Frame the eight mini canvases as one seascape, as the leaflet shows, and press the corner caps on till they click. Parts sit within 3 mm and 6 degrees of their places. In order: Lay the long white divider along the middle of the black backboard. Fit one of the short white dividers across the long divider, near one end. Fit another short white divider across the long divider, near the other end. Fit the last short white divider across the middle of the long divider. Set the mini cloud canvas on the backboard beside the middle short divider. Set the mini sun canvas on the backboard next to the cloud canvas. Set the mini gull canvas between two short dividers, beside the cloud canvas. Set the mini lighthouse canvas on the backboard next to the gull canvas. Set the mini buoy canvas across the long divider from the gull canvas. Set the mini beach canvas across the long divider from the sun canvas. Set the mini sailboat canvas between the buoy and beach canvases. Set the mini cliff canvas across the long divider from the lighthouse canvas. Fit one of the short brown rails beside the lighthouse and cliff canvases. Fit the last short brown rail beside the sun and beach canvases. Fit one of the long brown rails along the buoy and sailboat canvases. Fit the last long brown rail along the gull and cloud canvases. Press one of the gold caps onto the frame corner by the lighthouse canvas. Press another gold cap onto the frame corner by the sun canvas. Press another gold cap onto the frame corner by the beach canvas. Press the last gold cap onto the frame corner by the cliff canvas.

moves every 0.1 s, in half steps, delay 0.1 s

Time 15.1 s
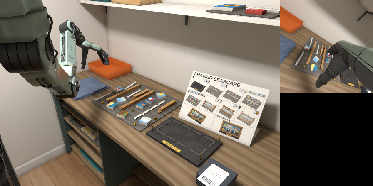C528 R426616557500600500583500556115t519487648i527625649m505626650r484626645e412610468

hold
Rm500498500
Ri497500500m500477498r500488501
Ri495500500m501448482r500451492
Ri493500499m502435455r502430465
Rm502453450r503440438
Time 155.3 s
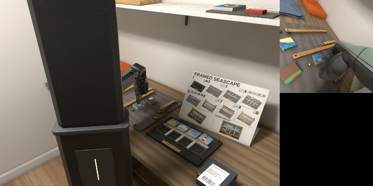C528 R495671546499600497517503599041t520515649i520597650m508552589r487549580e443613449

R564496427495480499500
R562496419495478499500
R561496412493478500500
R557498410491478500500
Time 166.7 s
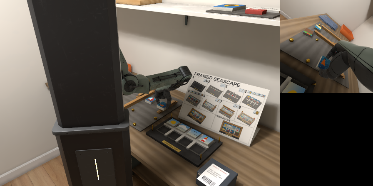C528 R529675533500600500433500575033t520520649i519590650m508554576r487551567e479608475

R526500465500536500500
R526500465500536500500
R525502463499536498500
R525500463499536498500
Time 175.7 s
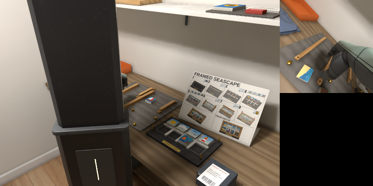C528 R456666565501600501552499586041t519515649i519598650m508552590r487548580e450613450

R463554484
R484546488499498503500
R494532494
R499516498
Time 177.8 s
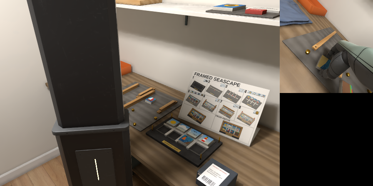C528 R446689561500600500551500586032t520521649i520591650m508552585r487548576e451613450

R525448500498492501500m500500496r500500497
R548444500498482501500m500500496r500501497
R564458498500476500500
R569474495502474499500t501511499m500500497r500501497
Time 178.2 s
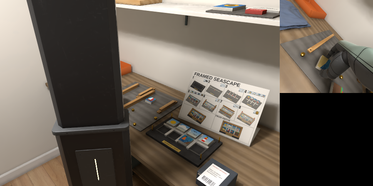C528 R451678561500600500545500589032t519521649i519591650m508553580r487549572e451613447

R569482493502476499500
R569486488499476498500m500501497r500501497
R569488484499474498500
R569490479499474498500
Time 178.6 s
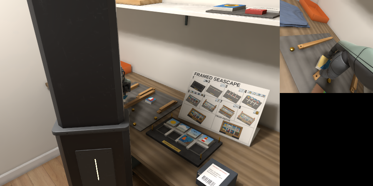C528 R467674560499600500527500596032t520521649i519591650m508553577r487550569e447613445

R571492471501476497500r500502499
R571494464499476498500
R568494454499476498500
R565494444499476498500
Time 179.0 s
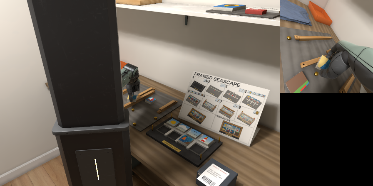C528 R482672554500600500507500600032t520521649i519591650m508554576r487552567e443613448

R562496435499476498500
R555496423497476499500
R548498415497476499500
R547498420497472499500
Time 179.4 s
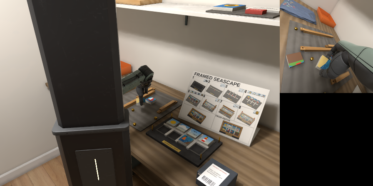C528 R496670539500600501489499599032t520521649i519591650m508554576r487552567e441613451

R546500428496466500500
R549502444496464500500
R552504459496462500500
R556508457496462500500
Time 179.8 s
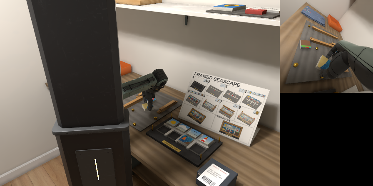C528 R507670524500600502465498594032t520521649i519591650m508554576r487552567e446614457

R561510445496462500500
R558514428496466500500
R553518412496472500500
R542524412496480500500
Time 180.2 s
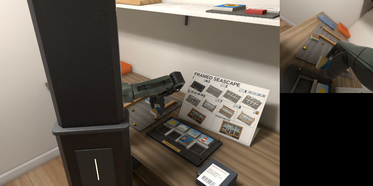C528 R520672512500600502441498580032t520521649i519591650m508554576r487552567e460613462

R531530420495486499500
R518536443495492499500
R508536470496496500500
R505528488
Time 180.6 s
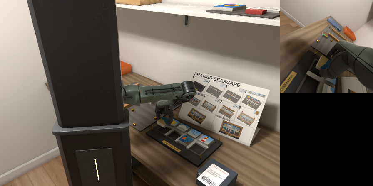C528 R527678495500600502432499573032t520521649i519591650m508554576r487552567e467612461

R501518497
R499510498
hold
hold
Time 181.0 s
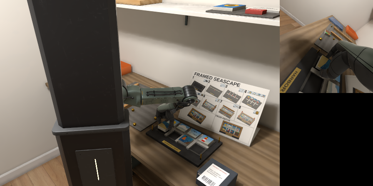C528 R528683493500600500431499573032t520521649i519591650m508554576r487552567e469612462

R498500501
hold
hold
R500500500
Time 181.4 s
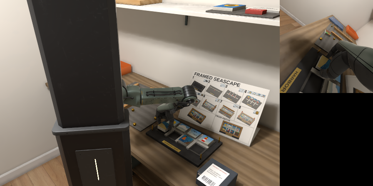C528 R527683493500600500431500573032t520521649i519591650m508554576r487552567e469612462

R502502499500498500500
R502504499502498499500
R500506500
R500506500
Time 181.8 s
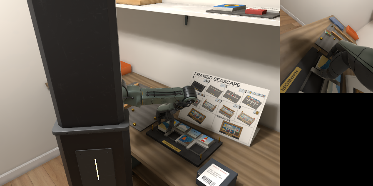C528 R528684493500600501431500572032t520521649i519591650m508554576r487552567e469612462

R500506500
R500506500
R500506500
R500504500
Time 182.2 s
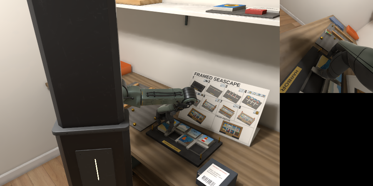C528 R528685493500600501431500572032t520521649i519591650m508554576r487552567e469612462

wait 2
Rt500506499i501494499
R500500500501500502500t500501500i500499500
Rt500499500i500501500
hold
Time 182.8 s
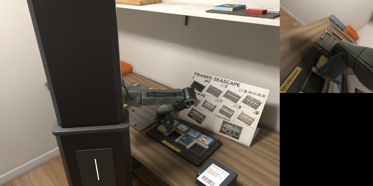C528 R528686493500600501431499572033t520521649i520592650m508554576r487552567e469612462

Rt500499500i500501500
R500496500t500498500
R500482500t500495500i500504500
R500466504500502500500t500498500i500502500
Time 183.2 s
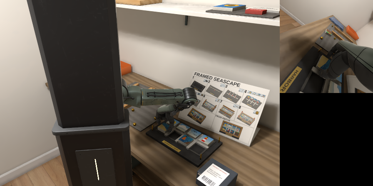C528 R528685493500600501431499572035t520519649i519594650m508554576r487552567e469612462

R495464524500512500500t500496500i500504500m500499505r500498504
R490472547500524500500i500502500m500499507r500498506
R487482563500532500500t500498500m500501508r500499506
R486488568500534500500m500500507r500499507
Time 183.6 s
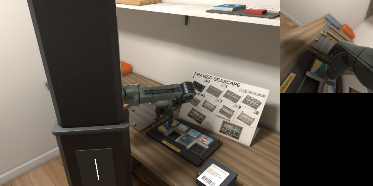C528 R527678498500600501438500578041t520515649i519597650m508553580r487550570e466612462

R485496571500536500500m500500506r500499506
R485498571503536501500m500499505r500498505
R487500570503536501500r500499503
R487500570502536499500
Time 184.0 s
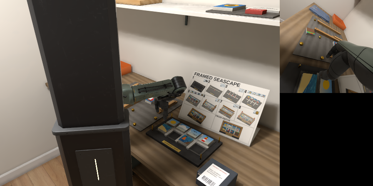C528 R524677514500600500461500592042t520514649i519598650m508553588r487549578e459613462

R486500568503536498500
R487500570503538498500
R485500571502538499500
R487500570502536499500
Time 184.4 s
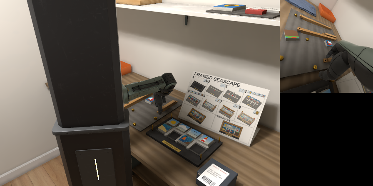C528 R521677529500600500488500599042t520514649i519598650m508552589r487548580e453614461

R487502570502536499500
R485500571502536499500
R485500571503536498500
R487500570503536498500
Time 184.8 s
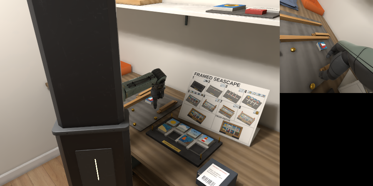C528 R517677545500600499516501599042t520514649i519598650m508552589r487548580e451614460

R486500568502536499500
R487502570500536500500
R487502570502536499500
R487502570502536499500
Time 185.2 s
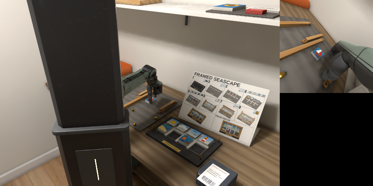C528 R514677560500600499543501590042t520514649i519598650m508552589r487548580e453613463

R486504561502530499500
R490504547502524499500
R493506532502516499500
R495508519500510500500
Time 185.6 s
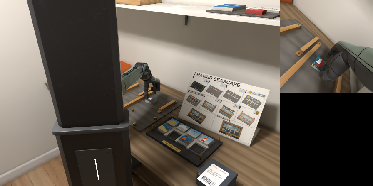C528 R512678573500600500563500578042t520514649i519598650m508552589r487548580e456613471

hold
R499502503
hold
hold
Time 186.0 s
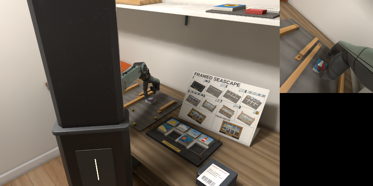C528 R511679576500600500566500575042t520514649i519598650m508552589r487548580e457612474

R499520498500502500500
R501540497
R500540500
R501530502t500502500i500499500
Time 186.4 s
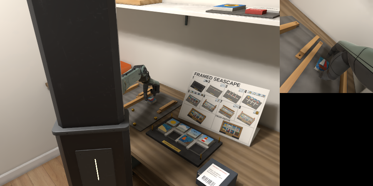C528 R511685576500600499567501574042t520514649i519598650m508552589r487548580e457612474

R500522500t500505500i500495500
R499514498
Rt500505500i500495500
R500502500t500504500i500494500
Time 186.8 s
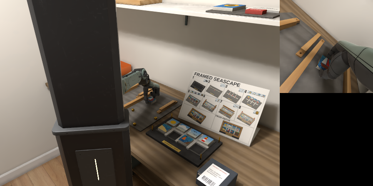C528 R511689576500600500567500574035t520518649i519593650m508552589r487548580e458612475

Rt500504500
Rt500502500i500497500
Rt500506499i501494499m500500498r500500498
Rt501510498i502490498m500500496r500500496
R500498500
R500480500t501511499i501489499m500500496r500500496
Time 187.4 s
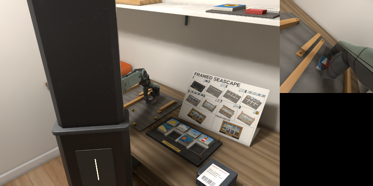C528 R511689576500600500567500574033t519520649i520591650m508552587r487548578e458612475

R502462496m500500496r500500497
R512446481m500500496r500500497
R527442462500502500500m500500496r500501497
R541458435
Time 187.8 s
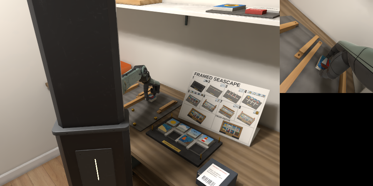C528 R512681574500600500567500574032t520520649i519590650m508552582r487548573e457612473

R553478415500502500500m500500496r500501497
R553492403
R547498402500502500500m500501497r500501497
R544500399499504498500
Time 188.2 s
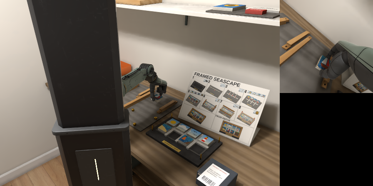C528 R523675557500600501568500573032t520520649i519590650m508553578r487550570e453613463

R540500397
R535502395497502499500m500501499r499501499
R532502394
R527502395498504501500
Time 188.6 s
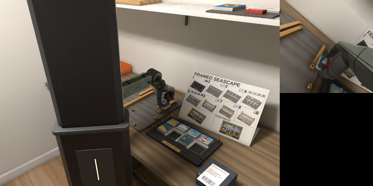C528 R532675534500600501569499572033t520520649i519590650m508554576r487551568e446614456

R525502394
R519500392497502499500
R515500393497502499500
R510502393497504499500
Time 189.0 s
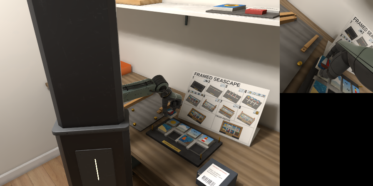C528 R537675510500600501571499571033t520520649i519590650m508554576r486551567e439613455

R507506395
R502512402
R499518413
R497528442498502501500
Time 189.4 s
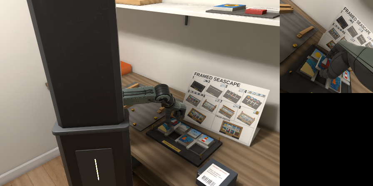C528 R539676487500600501572499570033t520520649i519590650m508554576r486551567e435613458

R498534469
R499528487
R501516497
R500508500
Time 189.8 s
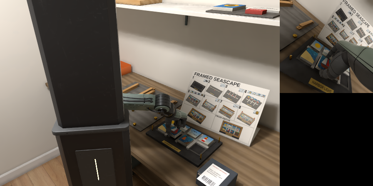C528 R539682479500600501572499569033t520520649i519590650m508554576r486551567e435613460

R500502500497500499500
hold
R500500500
hold
